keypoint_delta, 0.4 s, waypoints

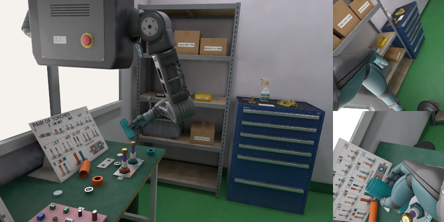R -196 372 1179, -75 34 -56, -31 57 76, 34, tips 15 20 124, 24 70 126, 6 70 125, -10 43 56. L -217 -25 1530, -1 100 0, -77 0 -64, 96, tips 15 12 123, 21 -106 124, 4 -106 125, -13 -107 122. Base. Camera 563, 1 22 97, 100 -4 0

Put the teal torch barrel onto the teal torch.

R543507428447467569461425559t503526493i498485496m499486495r500499501 L500501500501500498499500500 B500500499
